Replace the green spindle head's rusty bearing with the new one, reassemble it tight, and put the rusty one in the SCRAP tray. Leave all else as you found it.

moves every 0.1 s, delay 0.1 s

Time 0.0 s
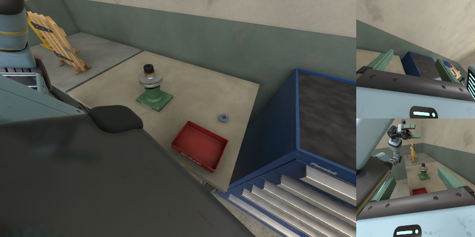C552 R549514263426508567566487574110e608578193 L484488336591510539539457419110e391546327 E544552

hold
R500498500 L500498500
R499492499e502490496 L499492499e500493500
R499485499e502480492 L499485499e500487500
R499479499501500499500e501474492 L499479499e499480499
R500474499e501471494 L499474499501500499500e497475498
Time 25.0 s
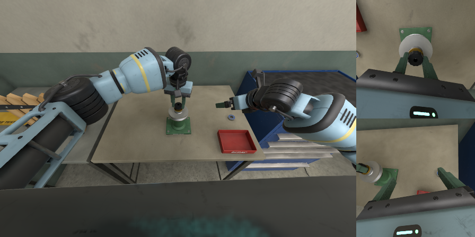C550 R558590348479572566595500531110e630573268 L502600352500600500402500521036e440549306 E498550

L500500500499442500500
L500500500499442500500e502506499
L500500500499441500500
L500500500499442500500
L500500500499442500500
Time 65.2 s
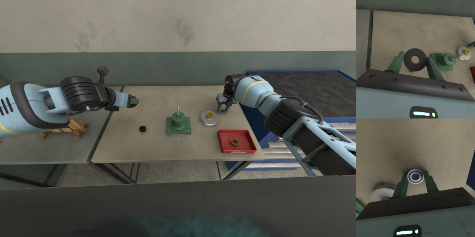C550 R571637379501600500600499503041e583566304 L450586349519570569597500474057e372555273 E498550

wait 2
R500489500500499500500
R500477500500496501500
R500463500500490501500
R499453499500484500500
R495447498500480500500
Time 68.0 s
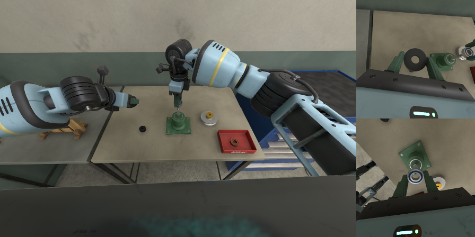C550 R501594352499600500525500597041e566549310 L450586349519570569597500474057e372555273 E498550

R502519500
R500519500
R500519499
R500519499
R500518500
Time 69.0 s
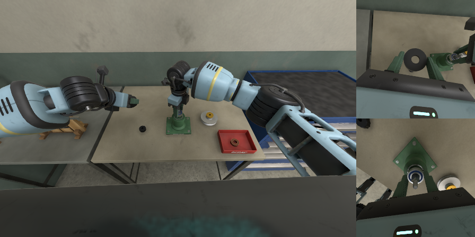C550 R502611352500600501565499576041e566558308 L450586349519570569597500474057e373555273 E498550

R501507500499559500500
R501507500499559500500
R501507500499558500500
R501507500499559500500
R501507500499559499500
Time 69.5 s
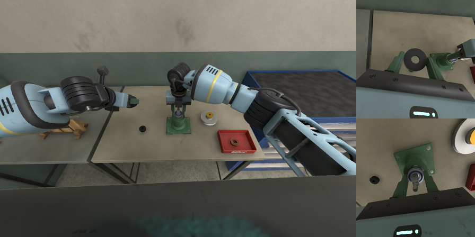C550 R501613352500600500598500479041e565562308 L450587349519570569597500474057e372555273 E498550

R501508500499560499500
R501508500499559500500
R501508500499552500500
R501508500499511500500
R501508500500467499500
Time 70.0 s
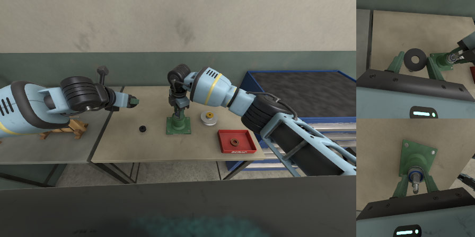C550 R501614352500600500538500408041e565565307 L450586349519570569597500474057e372555273 E498550

R501508500501446499500
R500508500501440500500
R501507500500439500500
R501507500500439499500
R501507500500439499500
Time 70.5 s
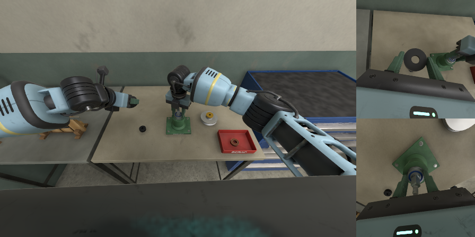C550 R501615352500600500598500480041e565562308 L450586349519570569597500474057e372555273 E498550

R501507500500444500500
R501506500500464500500
R500505500500484500500
hold
hold
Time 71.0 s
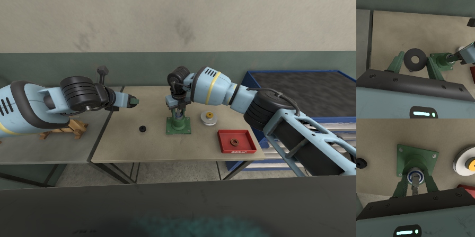C550 R501616352500600500591500542041e565561308 L450586349519570569597500474057e372555273 E498550

R501502499
R501500499500498500517
hold
hold
R500499500
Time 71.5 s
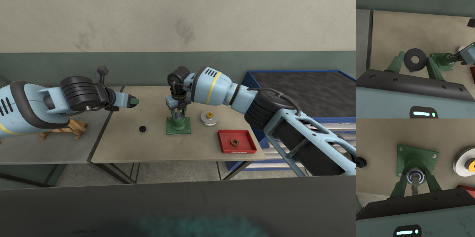C550 R502616352500600500591500543058e566561308 L450586349519570569597500474057e372555273 E498550

hold
hold
R500498500
R500487500500499500500
R500473500 L502500500
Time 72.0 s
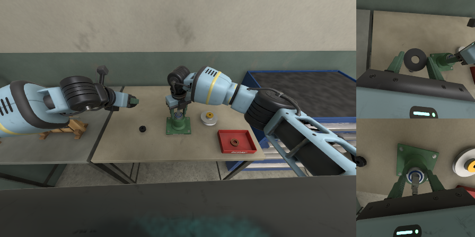C550 R502615352500600500590500543058e566559308 L450586349519570569597500474057e372555273 E498550

R501461500500498500500 L512501501500502500500
R504456500501498501507 L523503502500505500500
R513465501505500503500e521490500 L532504503500507500500
R523482503509502506512 L538504503500507500500
R535503505514504509500 L540504503500508500500
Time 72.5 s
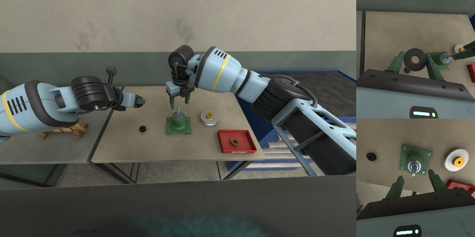C550 R506596353497600506590500545071e575553309 L461588350524570567594500467057e380558280 E498550

R544517505518505510512 L540504503500508500500
R549524505520506510500 L539504503500508500500e523502520
R550525505522506509512 L539504503501508500500e524501519
R551526505523506508500 L538504503501508500500e525502517
R550525506522506507508 L538503504500508500500
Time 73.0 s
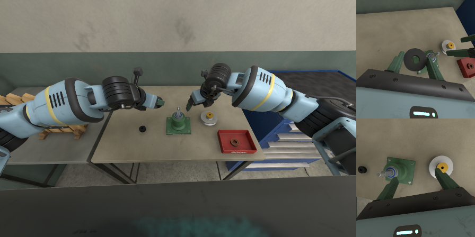C550 R530606355482589542593502536101e610564292 L482590352534570563588500453057e393559291 E498550

R544529509519506506500 L538504503500508500500
R533532513516505504500 L537505503500507500500
R519530514511503502500 L530503503500506500500
R507524512 L522502502500505500500
R500513507 L511500501
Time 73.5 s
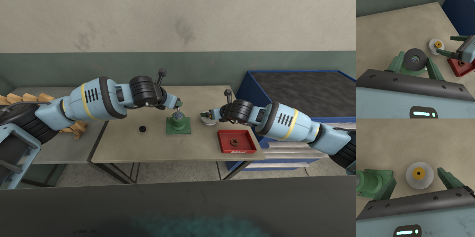C550 R547621361480572567596500528109e621574279 L501592353541570558581500442057e406561297 E498550

L503500500
hold
hold
R499506504 L500505500
R498513509501500500500 L500510500500500499500
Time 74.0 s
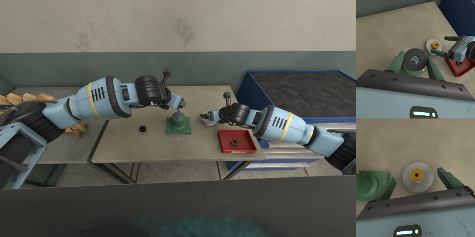C550 R547624363480572567596500528109e620575280 L503593354542570557580500441057e406562298 E498550

R498517508 L500511500
R499516506e494504503 L499510500
R500515503 L500513499
R500513501 L500516499e500505498
R500514499 L500519500
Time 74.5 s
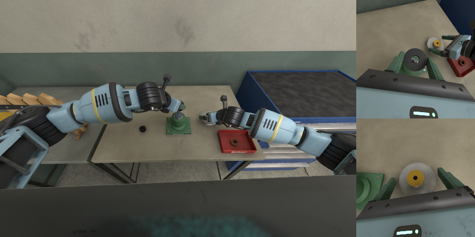C550 R547632366480571568596500528109e617578281 L503600354543570557580500441057e406566296 E498550

R501510500 L500519500
R500507500 L500520499
R500502500500500500481 L500519500
L499518500
L499514499
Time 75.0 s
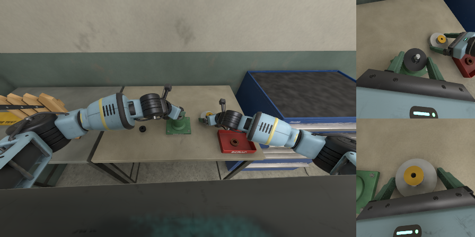C550 R547636366480571568596500528098e616579281 L503610354543570557580499441058e407571295 E498550

L499511499
L499509500
L499505500
R500499500500500500490
hold
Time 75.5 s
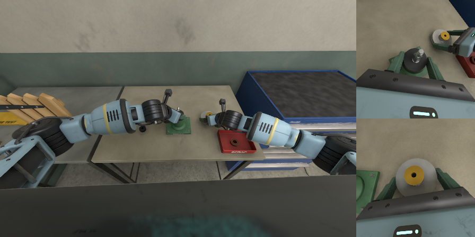C550 R547636366480571567596500528098e616579281 L503615354543570558580500440057e407573294 E498550

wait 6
R500498501
hold
hold
hold
L499501500500500500517
L499500500
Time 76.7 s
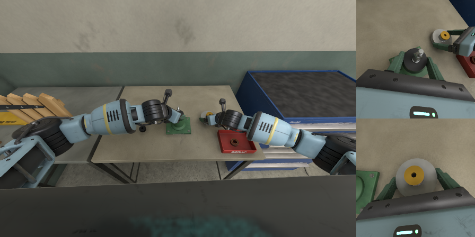C550 R547636366480571567596500528098e616579281 L503615354543570558580500440057e407573294 E498550

hold
L500497499
R500499499 L497487495
R500498499 L494474491e491484503
R500490499 L491463488499500500500
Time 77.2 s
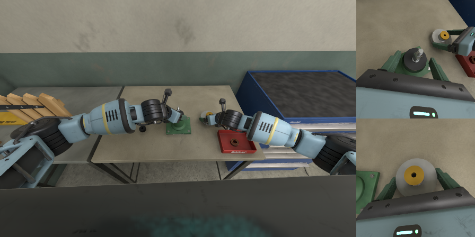C550 R547636366480571567596500528098e616579281 L502611352543570558580500440074e405570294 E498550

R500481499 L488458486498499500500
R499469500500498500500 L484464487495495500497
R499462499500496500500 L479478490491490499500
R497455499500496500500e508477504 L475494494486486499500
R494452498500495500500e507475505 L472505497483482499496
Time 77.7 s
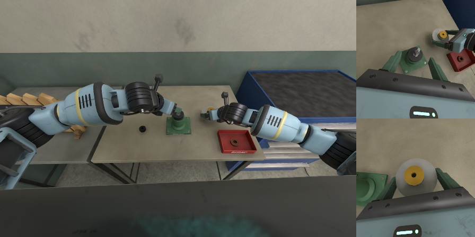C550 R546622366478571566595500532098e620571282 L493594346538575555586494449071e398561294 E498550

R487452497501494500500e503478507 L470513499482480499500
R481456495501494500500e498482509 L470518500483479499500
R473460493500493500500 L472518500483478499500
R466465491500492500500 L472516499484478499496
R460476489500492500500 L472517499484478500500
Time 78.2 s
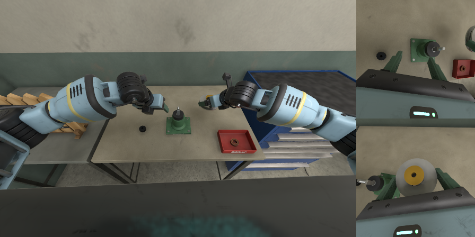C550 R536598363470572563590500543098e617562288 L477601346521590539598481490063e396563292 E498550

R455483488501493501500 L472517499484477501497
R453490488500494501500e474499519 L473516499485477501500
R454495488500494500500e472500519 L473516499486477501500
R456498488501494500500e473502516 L473517500486477502500
R461501488500495500500e474503513 L474521499486478502496
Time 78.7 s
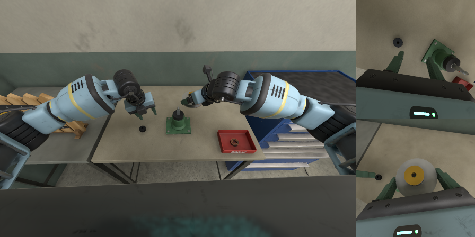C550 R512592357463572559584500554098e603562297 L462611346507598518592486537060e396565291 E498550

R470498492500496501500e479502510 L476528499488479503500
R480499494500497501500e486501506 L479536499489482503500
R490500496 L487534499493488502500
L495525500498495501500
L499515500
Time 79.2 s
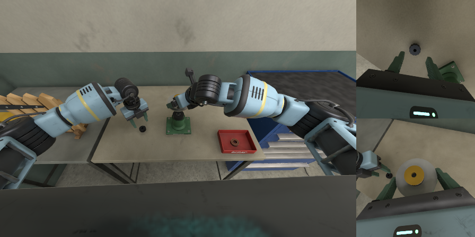C550 R500592353459571557581500558098e597563300 L452627345500600500576500565056e398570290 E498550

L500505499500500500500
hold
hold
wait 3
R501500500
hold
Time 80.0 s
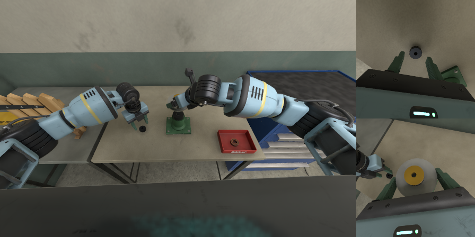C550 R500593354459571557581500558098e597563300 L452629345500600500576500565056e398571290 E498550

hold
hold
R500503499 L499510500500507500500
R500509498 L499519501500513500500
R500512498 L500521500500510500500
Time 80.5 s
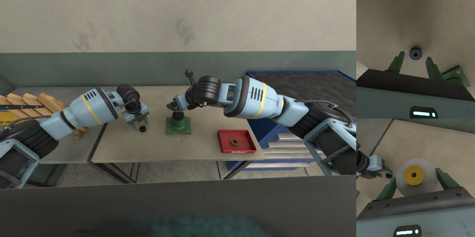C550 R500595353459571557581500558098e597565300 L451633345500600500582500558056e398572290 E498550

R500510499 L500516500500505500500
R500509500 L500510500
R500511499
R500512499
R500511500
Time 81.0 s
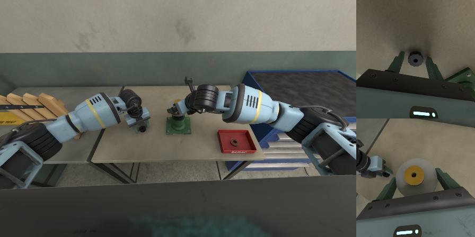C550 R500602353459571557581500558098e597568299 L452638345500600500584500554056e399574289 E498550

R500506500
hold
hold
R500504499 L499500500500500500467
R500510499
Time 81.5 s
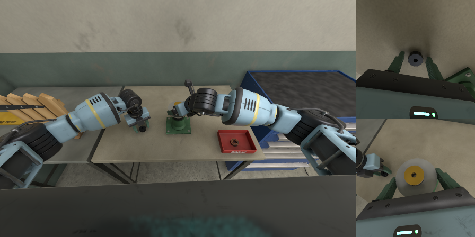C550 R500604353459571557581500558098e597570298 L451638345500600500584500554048e399574289 E498550

R500512499 L500500499
R500509500
R500507500
R500505499
R500502499
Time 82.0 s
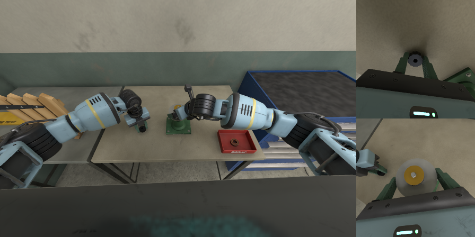C550 R500610353459571557581500558098e596573297 L451638345500600500584500554036e399574289 E498550

R500501499
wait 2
R500501500500500499512 L500490500501499500500
R500500500 L500480500501498500500
L500467501500494500500
R501497499 L500459500499489500500e495481505
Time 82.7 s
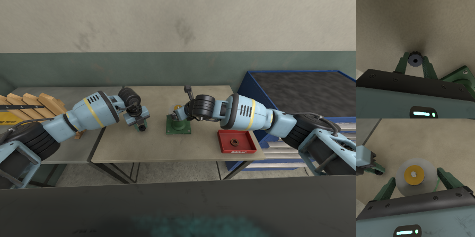C550 R500610353460571557581499558110e596573298 L451632345500600500583500556036e398571290 E498550

R503488496e506491501 L503453500500486500500
R507477492e510485501 L507452500500484500500
R511466487e514482500 L514452502500481500500
R517462485499501500500e518481498 L522456503499480500500
R528466488499503500500e524482492 L531462505499478500500
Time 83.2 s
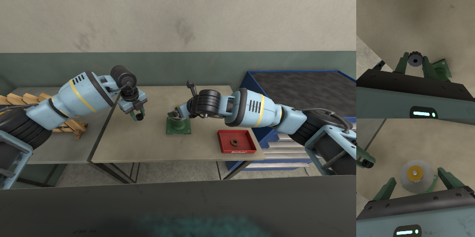C550 R504598349460571557581499558110e602565297 L456607346500600500562500579036e400561295 E498550

R539475493500506500500e531485486 L538469505500478500500e530481517
R549487498500508500500e536489479 L544479506500478500500e534480517
R554496501500509500500e537493474 L547487507500479500500e539486516
R556500503500509500500e537494471 L549493508500481500500
R557501503499509500500e535494468 L549498507500482500500
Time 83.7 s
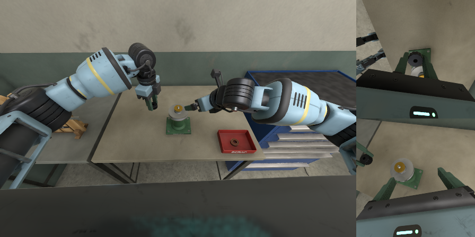C550 R528589347467571562588500547110e621560285 L478595349500600500526500597036e420553304 E498550

R555500503499509500500e531492468 L546500506500483500500
R550499503500509500500e525491471 L542499506501485500500
R539501502500507499500 L532501505501489500500
R527500502500505499500 L522500504501492499500
R513499501 L511499502500496499500
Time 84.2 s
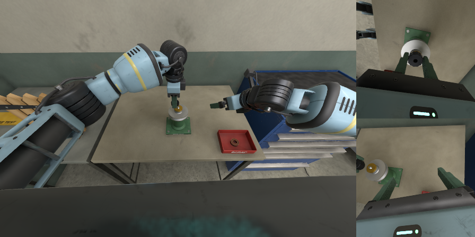C550 R554590348477572566594500533110e633556271 L500595352499600500499500600036e440551305 E498550

R504500500500501500500
hold
hold
L498503500
L498507500
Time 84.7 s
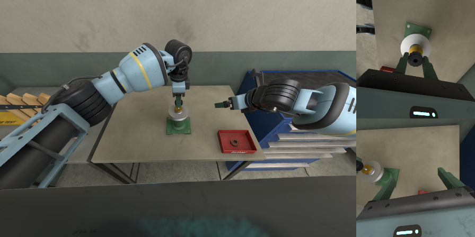C550 R556589348478572566595500532110e634556270 L502595352500600500497500600036e441551305 E498550

L498509501
L499508501
L499508500
L500508499500504500500
L500506500500524500500
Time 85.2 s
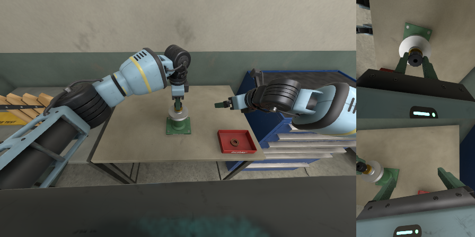C550 R556589348478572566595500532110e634556270 L501599352500600500498500600036e440553305 E498550

L500506499500546501500
L499504500501556501500
L499504499501559501500
L499504498501559501500
L499504498501559501500
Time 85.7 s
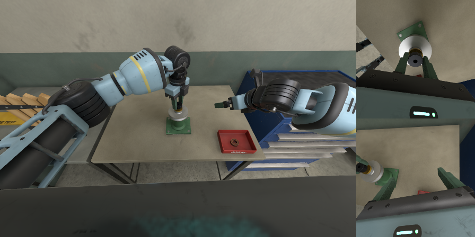C550 R556590348478572566595500532110e634556270 L501599353500600500575500566036e440551305 E498550

L498504497500560500500
L498504497500559500500
L497504497500559501500
L497504497500559501500
L496504497500559501500
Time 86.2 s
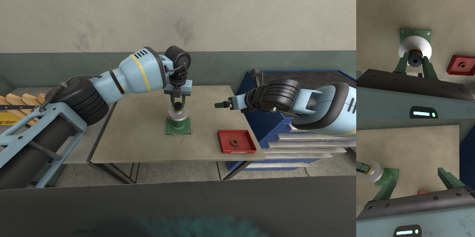C550 R556590348478572566595500532110e633556270 L502599353501600501593500463036e440549305 E498550

L495504497500559501500
L495504497500559501500
L494504498500559502500
L494504498500558502500
L494503499501559502500
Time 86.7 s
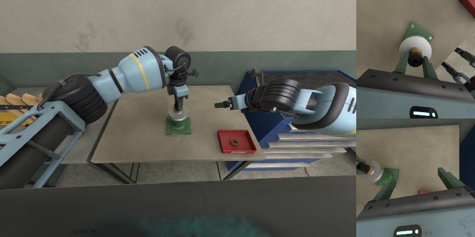C550 R556590348478572566595500532110e633556270 L502599352502600500509500400036e439548306 E498550

L494503500501558502500
L494501500501558502500
L494500501502558501500
L494499501502559501500
L494498502502558501500
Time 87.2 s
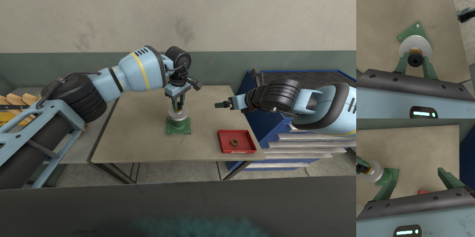C550 R556589348478572566595500532110e633556270 L502599351501600499416500445036e439547306 E498550

L495497502502558500500
L496496502502558500500
L496495503502555500500
L497495502501535500500
L497495502501513500500
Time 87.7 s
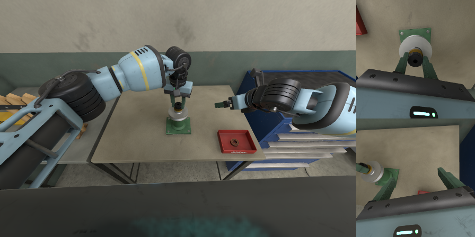C550 R556589348478572566595500532110e634556270 L502600351500600499410500543036e440546306 E498550

hold
hold
L499499500500500500500
hold
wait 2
L500500500
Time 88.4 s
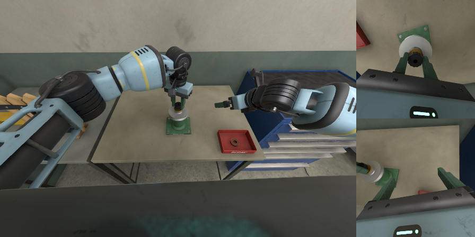C550 R556589348478572566595500532110e634556270 L502600352500600499412500547036e440546306 E498550

hold
hold
hold
L500500500500500500510
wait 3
L500500500500500500504
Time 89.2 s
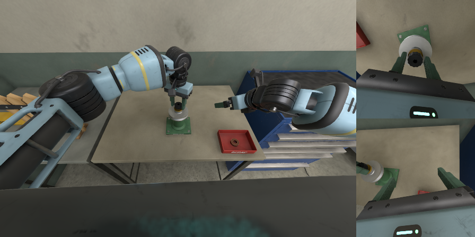C550 R556590348478572566595500532110e634556270 L502600352500600499412500547046e440546306 E498550

L500499500501487500500
L499498501501466500500
L499498502500452500504
L499499501500446500500
L500501499500443500504
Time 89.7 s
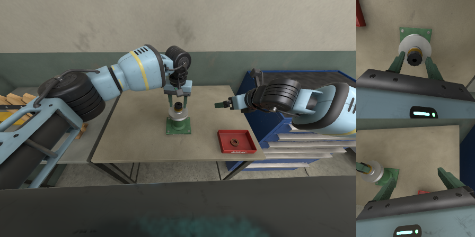C550 R556589348478572566595500532110e634556270 L501599352500600500400500496054e440546306 E498550

L501502499500442500500
L501502500500442499500
L501501500500442499500
L500500500500441500500
L500500500499442500500
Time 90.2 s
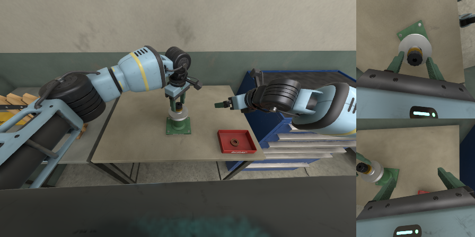C550 R556589348478572566595500532110e634556270 L502600352500600500457500410058e439547306 E498550

L500500500499442500500
L500500500500443500500
L500500500500442500500
L500500500500442500500
L500500500500442500500
